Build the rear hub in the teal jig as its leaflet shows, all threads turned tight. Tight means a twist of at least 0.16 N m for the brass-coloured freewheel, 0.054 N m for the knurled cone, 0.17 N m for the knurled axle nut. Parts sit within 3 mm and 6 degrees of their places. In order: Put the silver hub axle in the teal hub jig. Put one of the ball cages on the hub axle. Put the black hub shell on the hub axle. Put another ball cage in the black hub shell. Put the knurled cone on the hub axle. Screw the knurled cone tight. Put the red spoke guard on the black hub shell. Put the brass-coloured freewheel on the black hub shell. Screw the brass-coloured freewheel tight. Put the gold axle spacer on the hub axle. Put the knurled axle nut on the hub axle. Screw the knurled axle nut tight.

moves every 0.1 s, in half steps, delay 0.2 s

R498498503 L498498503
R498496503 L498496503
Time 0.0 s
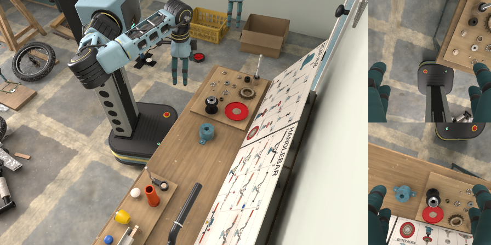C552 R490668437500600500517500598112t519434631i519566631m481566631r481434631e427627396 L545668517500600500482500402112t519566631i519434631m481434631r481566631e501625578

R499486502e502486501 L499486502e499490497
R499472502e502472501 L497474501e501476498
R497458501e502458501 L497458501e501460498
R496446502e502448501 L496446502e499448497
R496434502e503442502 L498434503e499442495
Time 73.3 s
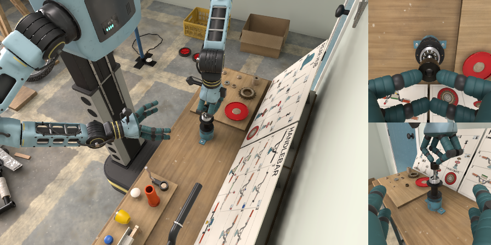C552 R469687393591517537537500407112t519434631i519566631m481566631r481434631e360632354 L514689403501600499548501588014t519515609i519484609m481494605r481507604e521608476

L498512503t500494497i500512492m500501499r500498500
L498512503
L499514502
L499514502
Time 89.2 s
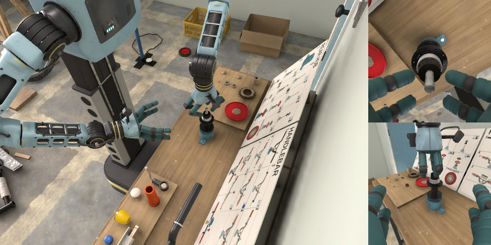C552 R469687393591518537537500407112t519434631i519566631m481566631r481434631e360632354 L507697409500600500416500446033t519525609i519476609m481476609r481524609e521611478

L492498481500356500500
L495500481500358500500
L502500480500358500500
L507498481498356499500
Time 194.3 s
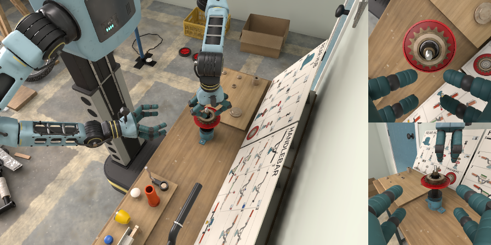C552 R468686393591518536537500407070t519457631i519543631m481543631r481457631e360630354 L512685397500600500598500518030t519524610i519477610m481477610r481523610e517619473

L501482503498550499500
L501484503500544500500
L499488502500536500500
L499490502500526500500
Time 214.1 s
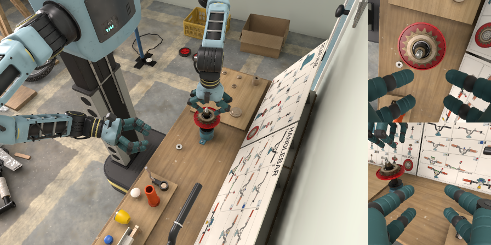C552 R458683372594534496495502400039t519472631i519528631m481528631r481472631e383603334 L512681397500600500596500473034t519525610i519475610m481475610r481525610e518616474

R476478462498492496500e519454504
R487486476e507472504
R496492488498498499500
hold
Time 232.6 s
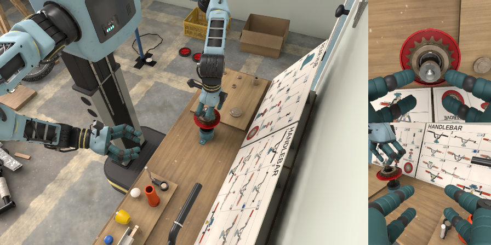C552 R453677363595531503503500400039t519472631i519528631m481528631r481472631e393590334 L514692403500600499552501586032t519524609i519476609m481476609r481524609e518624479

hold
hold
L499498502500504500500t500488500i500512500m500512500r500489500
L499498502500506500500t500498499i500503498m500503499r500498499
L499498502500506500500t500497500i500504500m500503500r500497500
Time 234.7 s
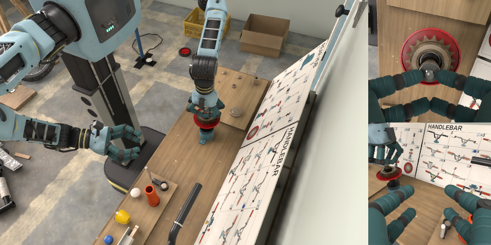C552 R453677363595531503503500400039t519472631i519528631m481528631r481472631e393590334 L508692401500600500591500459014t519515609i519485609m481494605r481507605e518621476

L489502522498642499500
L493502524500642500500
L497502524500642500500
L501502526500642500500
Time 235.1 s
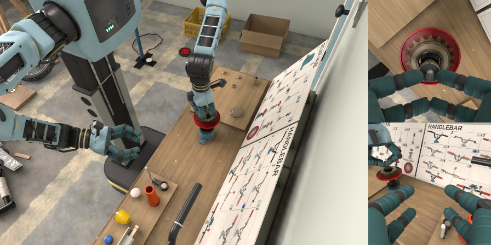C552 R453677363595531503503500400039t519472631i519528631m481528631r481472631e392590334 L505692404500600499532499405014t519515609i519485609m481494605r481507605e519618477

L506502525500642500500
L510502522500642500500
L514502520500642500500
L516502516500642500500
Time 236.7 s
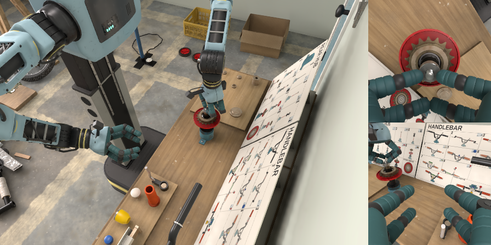C552 R453677363595531503503500400039t519472631i519528631m481528631r481472631e392590334 L514692407499600499472500596014t519515609i519485609m481494605r481507605e522613480

hold
hold
hold
L499500502500500500500
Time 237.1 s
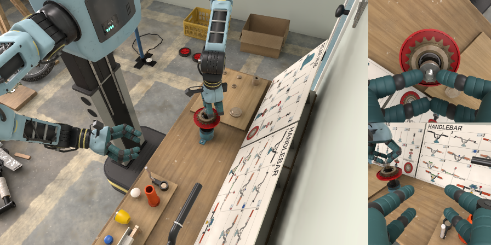C552 R453677363595531503503500400039t519472631i519528631m481528631r481472631e392590334 L514692406499600499482501598014t519515609i519485609m481494605r481507605e521613479

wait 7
L500500504500498500500t500495497i500508495
L500500504501494498500t500498499i500502499m500501500
L500500504501492498500t500501500i500499500m500499500r500501500
L498500503501488498500t500504500i500496500m500496500r500504500
L498500508500462500500t500506500i500494500m500493500r500507500
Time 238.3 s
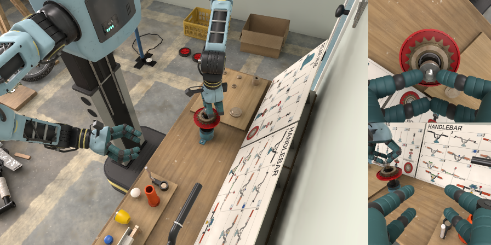C552 R453677363595531503503500400039t519472631i519528631m481528631r481472631e392590334 L514692406499600499481501598014t519515609i519485609m481494605r481507605e521613479

L494500513500432500500t500511500i500491500m500486502r500513502
L491500518500398500500t500506500i500494500m500487503r500512503
L486500520499378502500m500490503r500509503
L482500517499364502500m500494502r500505502
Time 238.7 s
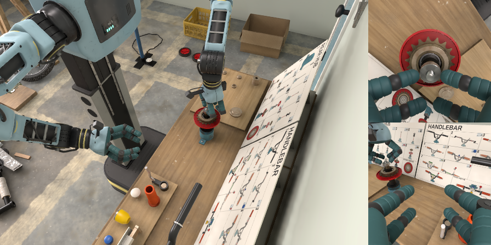C552 R453677363595531503503500400039t519472631i519528631m481528631r481472631e392590334 L514692407500600499463501593025t519521609i519480609m481487606r481514606e522613480

L482500515499360502500r500503501
L478500510502358501500
L477498507502356501500
L476498502500356500500
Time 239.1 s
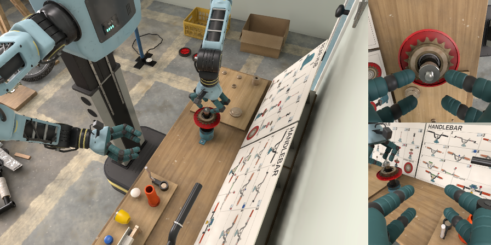C552 R453677363595531503503500400039t519472631i519528631m481528631r481472631e392590334 L512692409500600499410500544032t519524609i519476609m481477609r481523609e522614482

L478498498500356500500
L478500494499358502500
L481500489499358502500
L486500485499356502500
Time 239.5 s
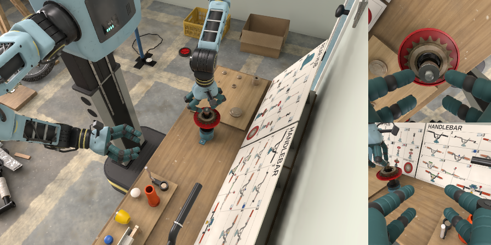C552 R453677363595531503503500400039t519472631i519528631m481528631r481472631e392590334 L508692410500600500407500463032t519524609i519476609m481476609r481524609e522615482

L488498481500356500500
L492498481500356500500e490506478
L498498480500358500500e489508479
L502500480500358500500e490508482
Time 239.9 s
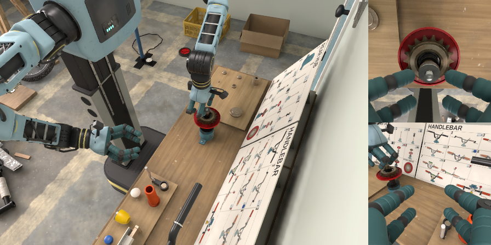C552 R453677363595531503503500400039t519472631i519528631m481528631r481472631e392590334 L505692407500600499464499407032t519524609i519476609m481476609r481524609e521618480

L506500483499358502500e490512482
L509500485499356502500e491514488
L514498488500356500500e492512490
L518498490500356500500e492514493
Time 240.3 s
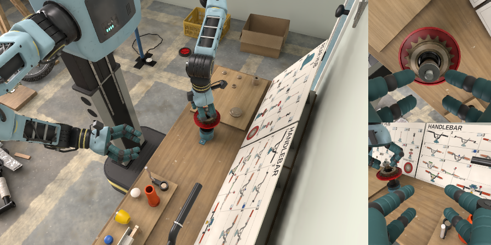C552 R453677363595531503503500400039t519472631i519528631m481528631r481472631e392590334 L506692403500600500544500410032t519524609i519476609m481476609r481524609e519619477

L520498494500358500500
L522500499500358500500
L521498503500358500500
L521500508499358502500
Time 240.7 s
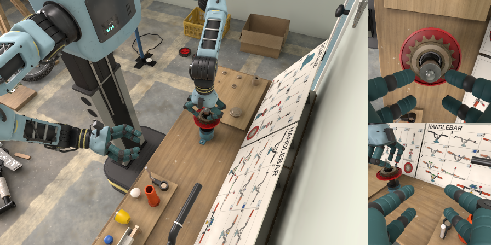C552 R453677363595531503503500400039t519472631i519528631m481528631r481472631e393590334 L508692401500600500596500473032t519524609i519476609m481476609r481524609e518622476

L519500511499360502500
L517500515500370500500
L512498514500388500500
L507498511500426500500
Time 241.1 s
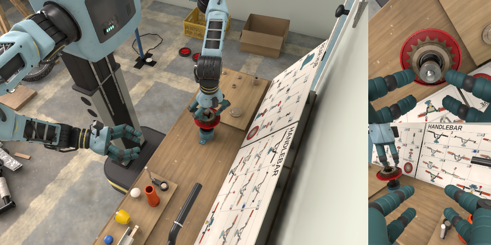C552 R453677363595531503503500400039t519472631i519528631m481528631r481472631e393590334 L512692401500600499586501552032t519524609i519476609m481476609r481524609e518624477

hold
hold
L500500504
hold
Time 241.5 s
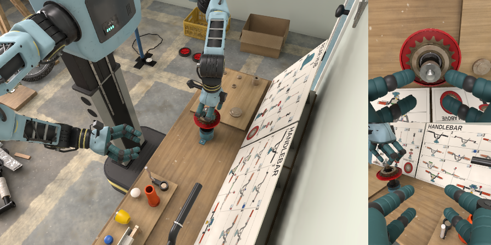C552 R453677363595531503503500400039t519472631i519528631m481528631r481472631e393590334 L514692403500600499550501587032t519524609i519476609m481476609r481524609e518625479

L498500503500500500500
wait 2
L499498502500502500500t500488500i500512499m500512500r500489500
L499498502500504500500t500498499i500503498m500502499r500498499
L499498502500506500500t500497500i500504500m500503500r500497500
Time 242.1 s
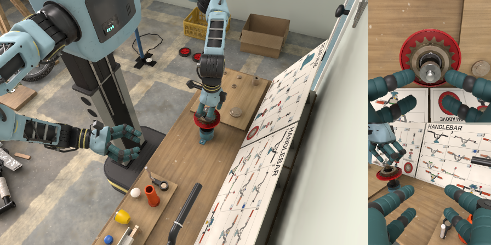C552 R453677363595531503503500400039t519472631i519528631m481528631r481472631e393590334 L514692403500600500549500587031t519524609i519476609m481476609r481523609e518625479

L499498502500506500500t500499500i500505500m500505500r500495500
L499500502500506500500t500500501i500504501m500504501r500496501
L499500502498508499500t500501500i500505500m500505500r500496500
L499500502498508499500t500499500i500501500m500501500r500499500
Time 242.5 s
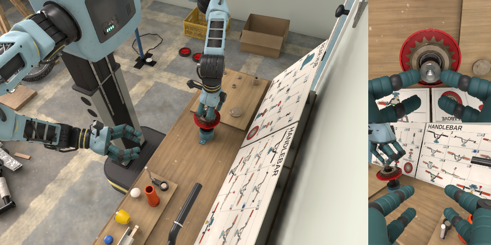C552 R453677363595531503503500400039t519472631i519528631m481528631r481472631e393590334 L514692403500600500552500586018t519518609i519484609m481483609r481517609e518625479

L498498503500512500500t500496498i500503498m500503498r500497498
L496498500500536500500
L491500495500568500500i500504498m500503498r500497498
L486500492498600499500t500497499i500504498m500503498r500497498
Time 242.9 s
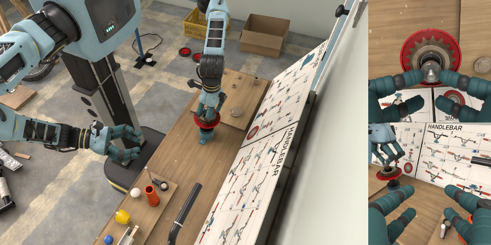C552 R453677363595531503503500400039t519472631i519528631m481528631r481472631e393590334 L514692403500600500557500582015t519517608i519486608m481486608r481514608e518625479

L482500491498622499500i500505498r500497499
L479500497498634499500t500496499m500503499r500497499
L477500500500640500500t500496498i500506497m500503499r500497499
L477500503500642500500t500495498i500507496m500503499r500497499
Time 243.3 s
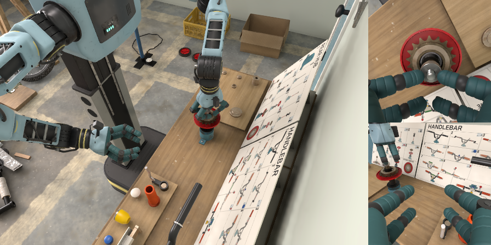C552 R453677363595531503503500400039t519472631i519528631m481528631r481472631e393590334 L511692401500600499592500539013t519516608i519486608m481489606r481511606e518624477

L477500507498642499500t500494497i500509495m500503498r500497498
L479500511498642499500
L481502516498642499500i500510494m500503499r500497499
L484502519499642497500
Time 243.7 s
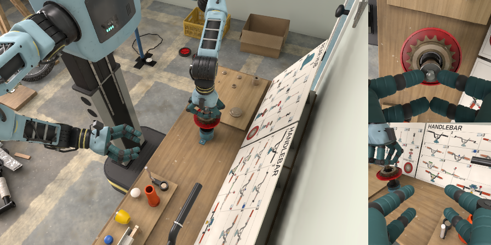C552 R453677363595531503503500400039t519472631i519528631m481528631r481472631e393590334 L508692401500600499591500459013t519516608i519486609m481493605r481508605e518622476

L487502522501642498500
L493502524500642500500
L497502524500642500500
L502502524500642500500
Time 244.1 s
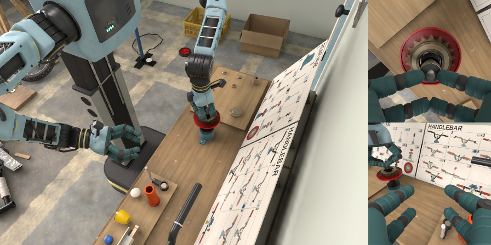C552 R453677363595531503503500400039t519472631i519528631m481528631r481472631e393590334 L505692404500600499532499405013t519516609i519486609m481494605r481507605e519620477

L506502525500642500500
L512502523500642500500
L514502520500642500500
L517502518500642500500
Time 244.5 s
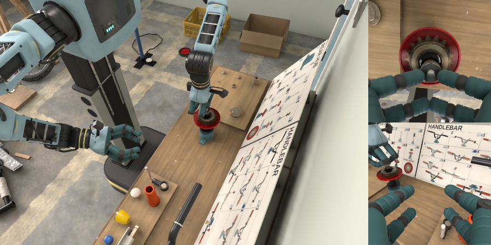C552 R453677363595531503503500400039t519472631i519528631m481528631r481472631e393590334 L506692408500600499453500412013t519516609i519486608m481494605r481507605e521617480

L520502514500642500500
L521502508500642500500
L521502503500642500500
L522502499500642500500
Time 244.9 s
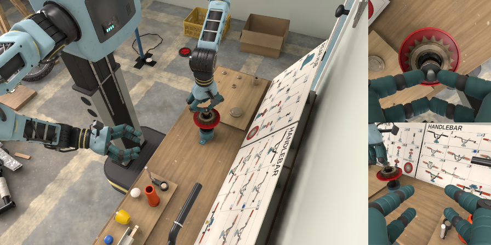C552 R453677363595531503503500400039t519472631i519528631m481528631r481472631e393590334 L508692410500600499406500465013t519516609i519486608m481494605r481507605e522615482

L521502496501642498500
L520502491499642497500
L514502488499640497500
L511502486500628500500
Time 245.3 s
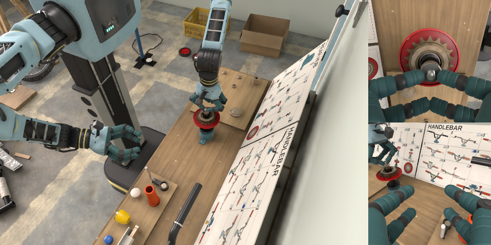C552 R453677363595531503503500400039t519472631i519528631m481528631r481472631e393590334 L512692409500600499416500554013t519516609i519486608m481494605r481507605e522614482

L508502486500610500500
L505502491500574500500
hold
hold
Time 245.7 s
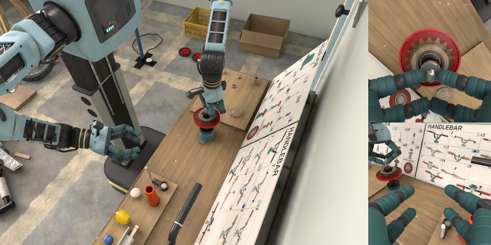C552 R453677363595531503503500400039t519472631i519528631m481528631r481472631e393590334 L514692407499600500471500596013t519516609i519486609m481494605r481507605e521613480

hold
hold
hold
L499500502500500500500
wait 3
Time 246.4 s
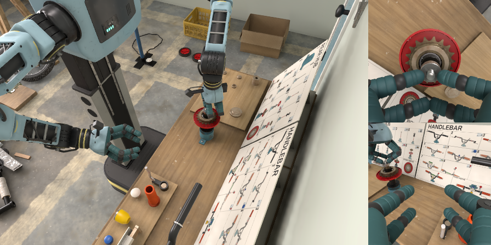C552 R453677363595531503503500400039t519472631i519528631m481528631r481472631e393590334 L514692406499600500482500598013t519516609i519486609m481494605r481507605e521613479

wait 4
L500500504500498500500t500495497i500507496m500501499r500499499
L500500504498494499500t500499499i500502499r500499500
L499500506498492499500t500501500i500499500m500499500r500501500
L499500506499488497500t500504500i500496500m500496500r500504500
L497500510500464500500t500506500i500494500m500493500r500507500
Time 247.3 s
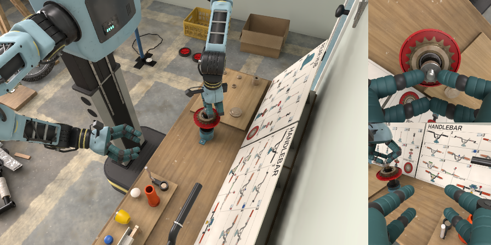C552 R453677363595531503503500400039t519472631i519528631m481528631r481472631e393590334 L514692406499600499481500598013t519516609i519486609m481493605r481507605e521613479

L494500513500432500500t500508500i500489500m500486502r500514502
L491500515500398500500t500505500m500487503r500513503
L487500518500376500500i500495501m500490503r500510503
L484500519499364502500
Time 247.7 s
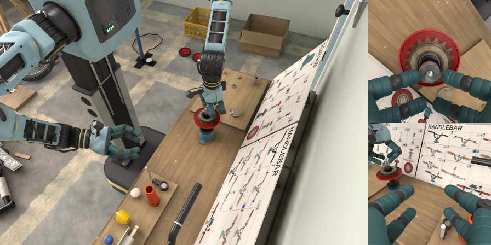C552 R453677363595531503503500400039t519472631i519528631m481528631r481472631e393590334 L514692407500600499463501593025t519522609i519481609m481487606r481513606e522614480

L479500515499360502500m500497501r500503501
L478500510501358503500
L478500505501358503500
L478498501501356503500i500500499
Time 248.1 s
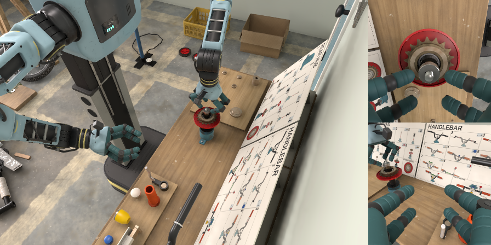C552 R453677363595531503503500400039t519472631i519528631m481528631r481472631e393590334 L512693410500600499410501543032t519524609i519476610m481477609r481523609e522615483

L478498498500356500500
L478498494500356500500
L481500489500358500500
L483500485500358500500
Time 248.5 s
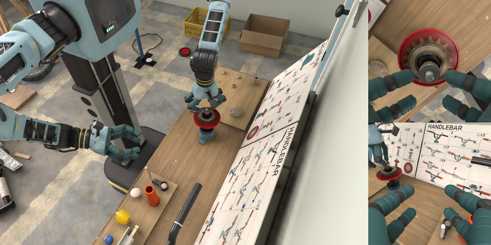C552 R453677363595531503503500400039t519472631i519528631m481528631r481472631e393590334 L508692410500600499407499463032t519524609i519476609m481476609r481524609e522617483

L490500482500358500500
L492498481499356502500
L498498480499356502500e490510482
L502498480499358502500
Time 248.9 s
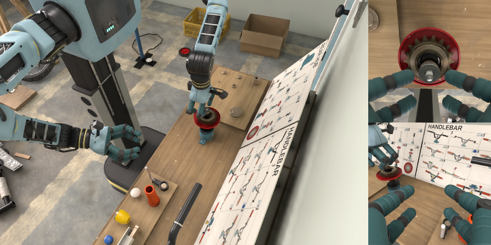C552 R453677363595531503503500400039t519472631i519528631m481528631r481472631e393590334 L505693407500600500464500407032t519524609i519476609m481476609r481524609e520619480

L507500481500358500500
L509500485500358500500
L514500488500356500500
L517498491500356500500
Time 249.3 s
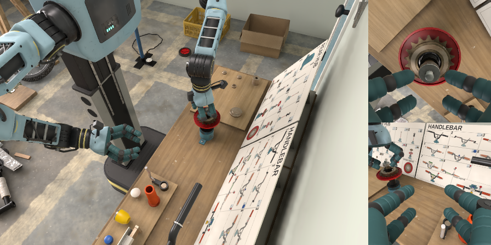C552 R453677363595531503503500400039t519472631i519528631m481528631r481472631e393590334 L506692403500600499545500410032t519524609i519476609m481476609r481524609e519621478

L519498492499358502500
L520498498499358502500
L521498503500358500500
L523500509500356500500
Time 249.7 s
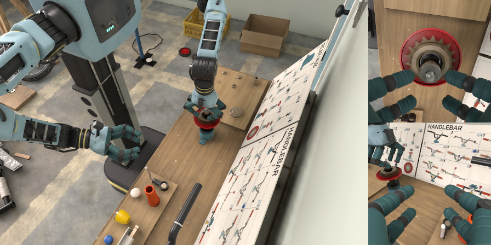C552 R453677363595531503503500400039t519472631i519528631m481528631r481472631e393590334 L508692401500600499596500473032t519524609i519476609m481476609r481524609e517624476

L521500512500360500500
L517500515499370502500
L511500516499390502500
L507500511500426500500
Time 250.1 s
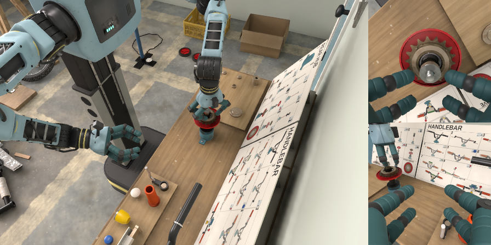C552 R453677363595531503503500400039t519472631i519528631m481528631r481472631e393590334 L512692401500600499585500552032t519524609i519476609m481476609r481524609e517626478

L503498507500462500500
hold
hold
hold
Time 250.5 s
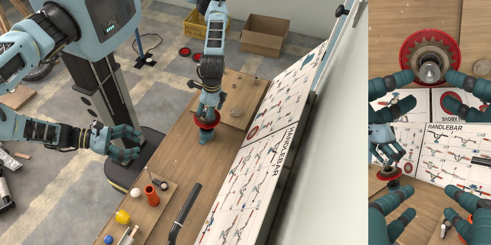C552 R453677363595531503503500400039t519472631i519528631m481528631r481472631e393590334 L514693403500600499550501587032t519524609i519476609m481476609r481524609e517628480

hold
L498500503500502500500t500488500i500512500m500512500r500488500
L498500503500504500500t500498500i500503499m500502499r500497499
L499500502500506500500t500497500i500503500m500503500r500497500
L499498502500508500500t500495500i500505500m500505500r500495500
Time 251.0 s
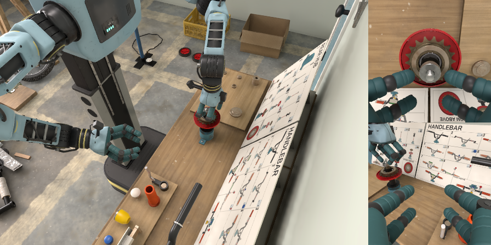C552 R453677363595531503503500400039t519472631i519528631m481528631r481472631e393590334 L514692403500600499549501587028t519522609i519478609m481478609r481522609e517628480

L499498502500508500500t500495500i500504500m500505500r500495500
L497498501500508500500t500495500i500505500m500505500r500495500
L497500501500506500500t500499499i500501499m500501499r500499499
L497500501500512500500t500497498i500505498m500504498r500496498
